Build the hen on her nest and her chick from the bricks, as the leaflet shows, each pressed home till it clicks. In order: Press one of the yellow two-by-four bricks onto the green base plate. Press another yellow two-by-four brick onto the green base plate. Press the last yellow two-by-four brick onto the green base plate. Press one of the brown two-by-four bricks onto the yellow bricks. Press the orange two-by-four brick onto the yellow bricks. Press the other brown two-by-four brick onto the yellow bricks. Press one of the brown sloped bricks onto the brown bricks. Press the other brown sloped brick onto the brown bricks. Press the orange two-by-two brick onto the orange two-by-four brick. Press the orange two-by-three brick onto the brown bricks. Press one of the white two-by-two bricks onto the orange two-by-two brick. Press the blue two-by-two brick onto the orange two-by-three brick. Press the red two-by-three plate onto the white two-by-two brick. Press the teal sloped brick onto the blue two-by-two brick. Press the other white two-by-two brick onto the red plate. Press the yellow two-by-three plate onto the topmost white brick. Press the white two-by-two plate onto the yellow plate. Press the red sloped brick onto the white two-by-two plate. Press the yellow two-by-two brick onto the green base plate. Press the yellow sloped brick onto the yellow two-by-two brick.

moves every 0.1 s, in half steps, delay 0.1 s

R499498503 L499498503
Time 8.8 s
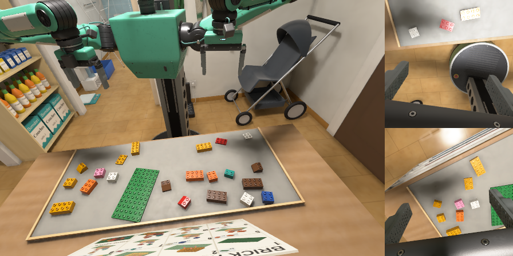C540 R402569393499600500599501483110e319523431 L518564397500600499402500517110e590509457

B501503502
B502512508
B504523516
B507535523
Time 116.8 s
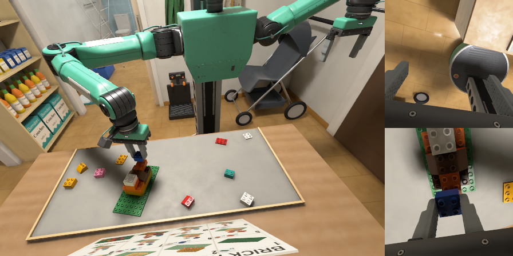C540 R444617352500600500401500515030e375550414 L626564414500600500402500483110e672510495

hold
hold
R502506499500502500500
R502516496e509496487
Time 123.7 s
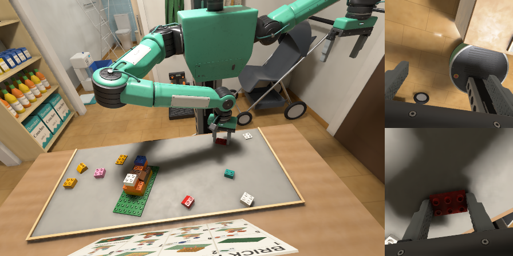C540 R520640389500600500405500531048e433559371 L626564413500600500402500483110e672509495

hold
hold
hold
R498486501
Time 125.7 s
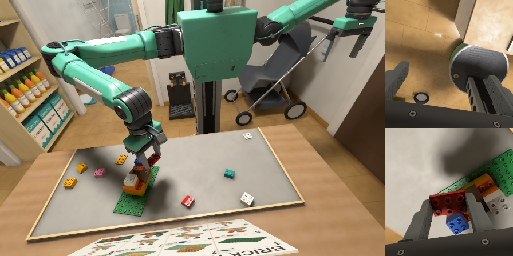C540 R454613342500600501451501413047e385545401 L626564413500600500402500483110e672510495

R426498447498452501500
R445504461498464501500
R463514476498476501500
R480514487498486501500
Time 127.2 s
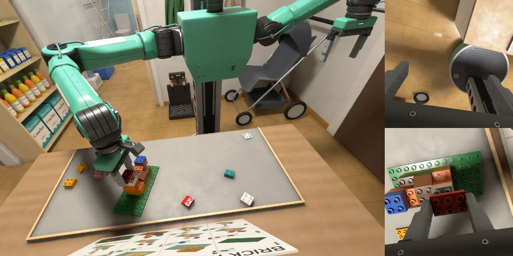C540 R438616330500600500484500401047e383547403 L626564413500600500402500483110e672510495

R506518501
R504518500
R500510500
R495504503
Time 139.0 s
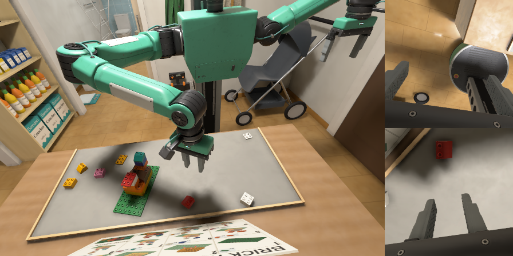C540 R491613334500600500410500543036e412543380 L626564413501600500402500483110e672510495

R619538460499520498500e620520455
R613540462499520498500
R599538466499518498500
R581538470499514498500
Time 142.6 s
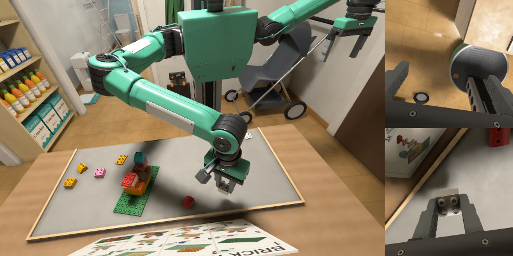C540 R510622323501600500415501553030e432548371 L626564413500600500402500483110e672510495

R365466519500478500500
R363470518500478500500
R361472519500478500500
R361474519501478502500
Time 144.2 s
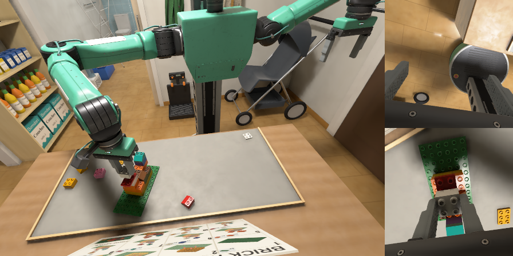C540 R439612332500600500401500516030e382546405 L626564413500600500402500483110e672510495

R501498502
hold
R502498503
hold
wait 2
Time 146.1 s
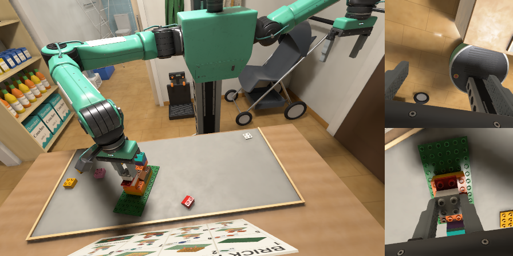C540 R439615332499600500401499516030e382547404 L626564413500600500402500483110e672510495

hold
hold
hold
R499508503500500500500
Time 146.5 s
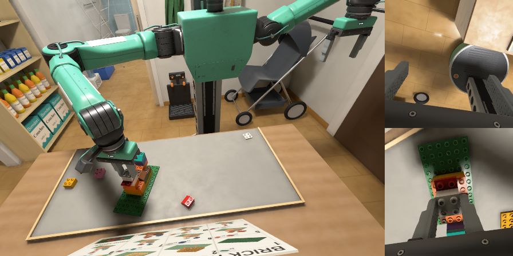C540 R439616332500600500401500516030e382547404 L626564414500600499402500483110e672510495

R499502503500500500512
hold
hold
R499496503
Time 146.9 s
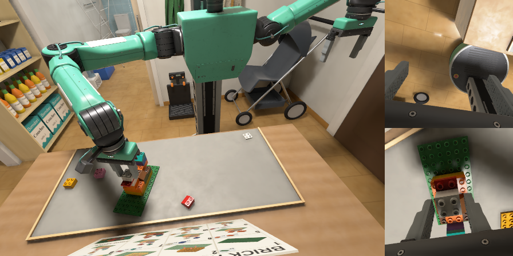C540 R439617332500600500401500516042e382548404 L626564413500600500402500483110e672510495

R499490503
R498472504
R493456511500500500508e495484508
R473454540e472484539
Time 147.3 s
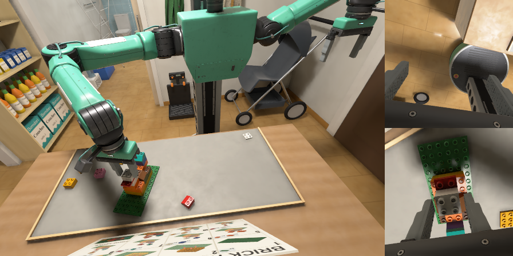C540 R439616332500600500401500516042e382547404 L626564413500600500402500483110e672510495

R452468573
R433494597
R427518605
R429540604
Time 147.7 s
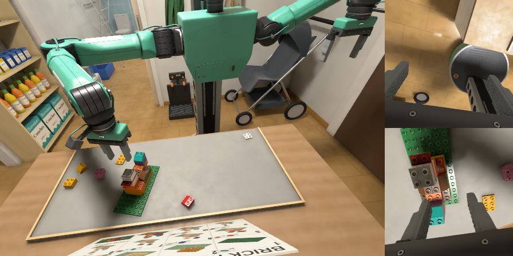C540 R430608345500600500401500516050e373547418 L626564414500600500402500483110e672510495

R435554596
R448564575
R461566555
R477560536
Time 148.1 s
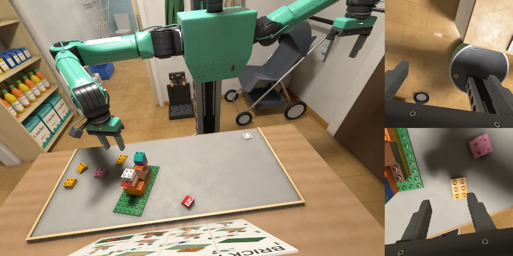C540 R418617363500600500401500516050e363554440 L626564414500600500402500483110e672510495

R488550519
R497528507
hold
hold
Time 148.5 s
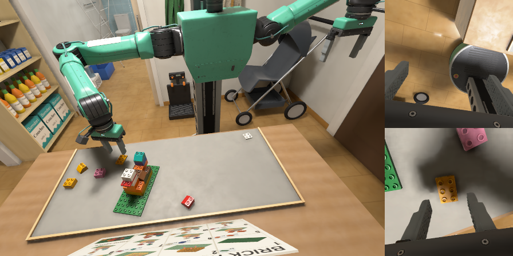C540 R414629369500600500401500516050e362555444 L626564413500600500402500483110e672510495

hold
R501510502
R503524501
R504542500
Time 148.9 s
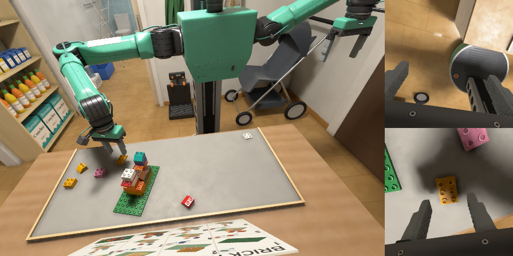C540 R414631369500600500401500516050e362555444 L626564413500600500402500483110e672510495

R502550499
R500538500
R499518503498500501485
R499506503
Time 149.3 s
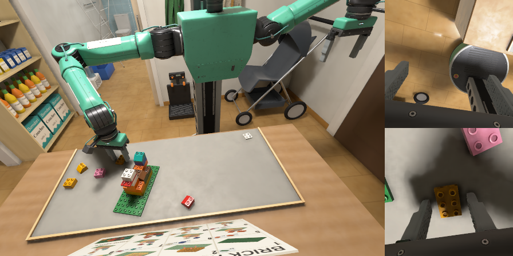C540 R414639369500600501401500516050e363556441 L626564413500600500402500483110e672510495

hold
hold
R501498502500500500497
hold
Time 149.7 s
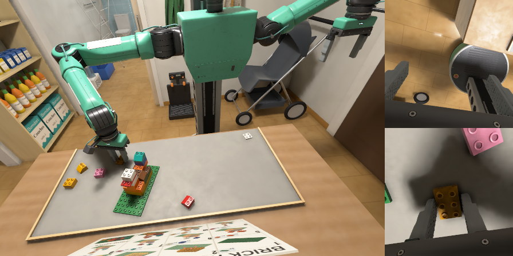C540 R414640369500600500401500516032e363556441 L626564413500600500402500483110e672510495

hold
hold
R499498503500500500486
hold
R501494502
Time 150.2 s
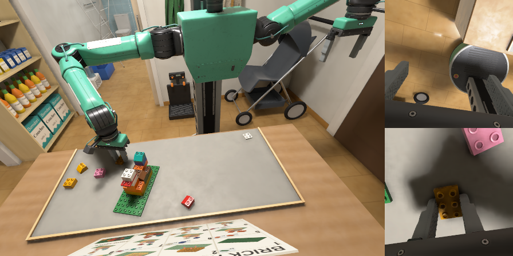C540 R414640369500600500401500516031e363556441 L626564413500600500402500483110e672510495

R501474502
R500452500
R504426495
R510408486
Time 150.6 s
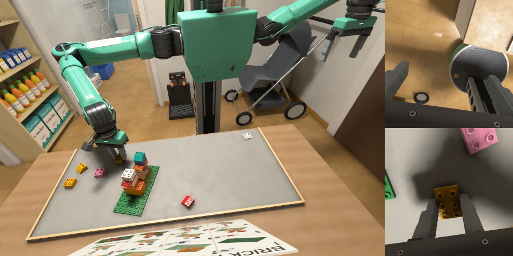C540 R414635369500600500401500516031e363556442 L626564413500600500402500483110e672510495

R526402462
R541410438e522472427 Le499496498
R556424417502500499500
R561438405
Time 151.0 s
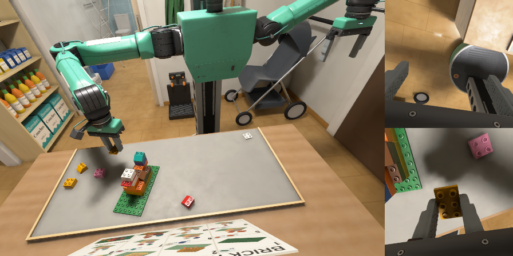C540 R419617361500600500401500516031e365553435 L626564414501600499402500483110e672509495

R562458407
R558470412
R551486423e553478419
R542496436
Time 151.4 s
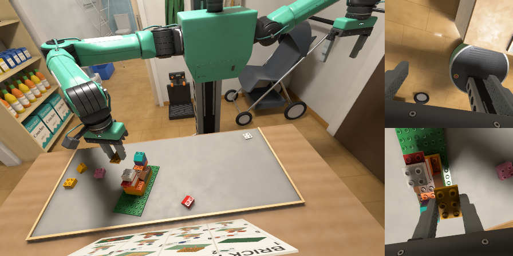C540 R431607341500600501401500516031e375546414 L626564413500600500402500483110e672509495

R529508456
R517520475
R506514491
R500504500
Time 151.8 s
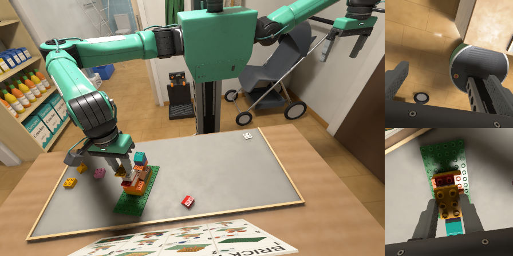C540 R438609331500600501401500516031e382544404 L626564413500600500402500483110e672510495

hold
hold
R501508502
R503516501
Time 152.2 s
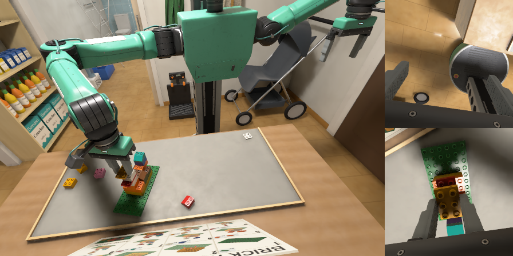C540 R438609330500600500401500516031e383545404 L626564414500600500402500483110e672510495

R501516502
R501510502
R502504506
R501502509
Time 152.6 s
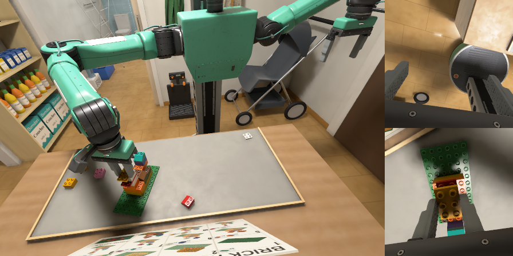C540 R439613330500600500401500516031e383546403 L626564413500600500402500483110e672510495

R501502502
R500500496
R500500500
R502502506
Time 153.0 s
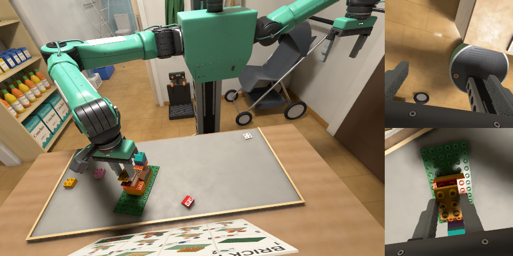C540 R439613330500600501401500516031e383546403 L626564414500600499402500483110e672510495

R502512506
R499522503
R498522501
hold
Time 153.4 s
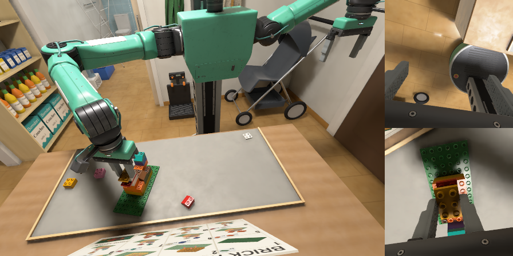C540 R439614330500600500401500516031e383546403 L626564414500600499402500483110e672509495

hold
hold
R499510503
R499502503500500500511
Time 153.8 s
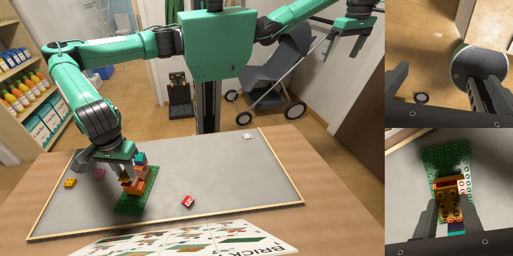C540 R439614330500600500401500516031e383546403 L626564414500600499402500483110e672509495

R499500503
hold
hold
R500492504
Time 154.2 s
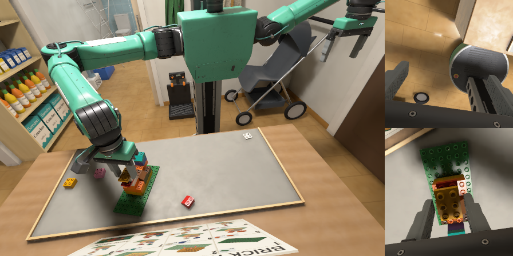C540 R439614330500600500401500516042e383546403 L626564413500600500402500483110e672509495

R502476503
R509458506500500500508
R534454521500496500500e505478497
R566460541500492500500
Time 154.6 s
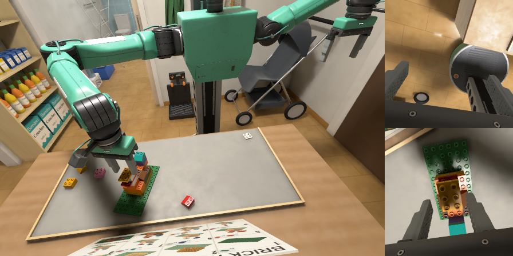C540 R440610331500600500401500516048e383545404 L626564413500600500402500483110e672510495

R593476557500488500500
R606490563500488500500
R610502565502486499500e536490463
R610508565502486499500e543486459
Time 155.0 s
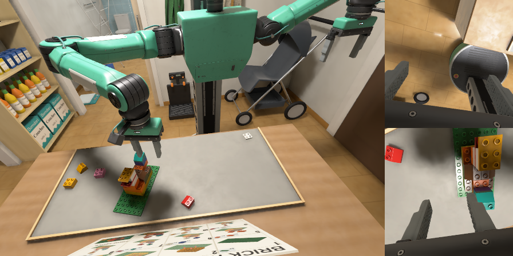C540 R457604341500600499400500509050e386542400 L626564414500600500402500483110e672509495

R611512567502486499500
R611516567500486500500
R611518567500488500500
R608520566502488499500
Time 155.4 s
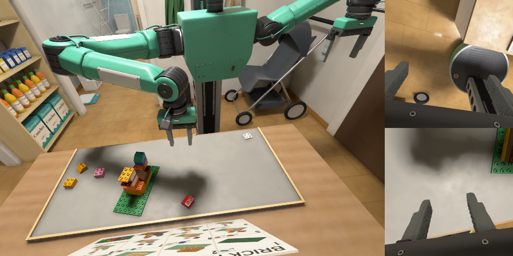C540 R484607356499600500400499497050e396540391 L626564413500600500402500483110e672509495

R608522566502486499500e583498445
R608524566501486497500e592498447
R607524565499486498500e598502450
R607528565499488498500e605510453
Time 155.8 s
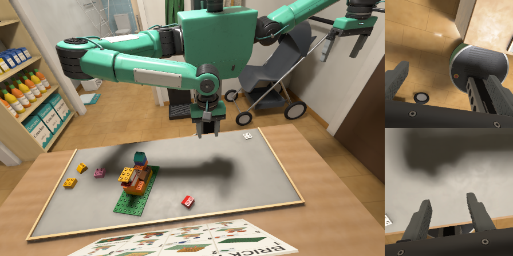C540 R507612370500600500401500488050e414539379 L626564413500600500402500483110e672509495

R607530565502488499500e610516457
R605530566502486499500e614518463
R601532562500486500500e617522471
R595534561499488498500e610524480
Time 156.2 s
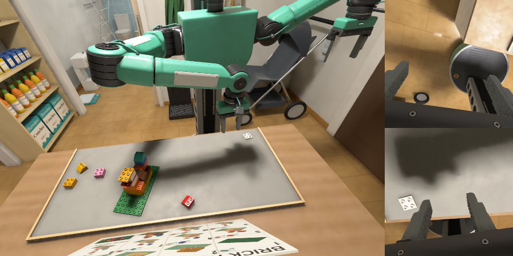C540 R530619383499600500402499478050e438542370 L626565413500600500402500483110e672509495

R583534552499490498500
R567532543501492497500
R548530531502494499500
R530530521500496500500
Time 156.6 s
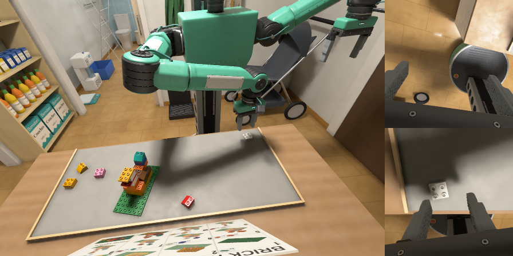C540 R547626393500600500404500471050e459547367 L626564413500600500402500483110e672510495

R515518509
hold
hold
R497498502
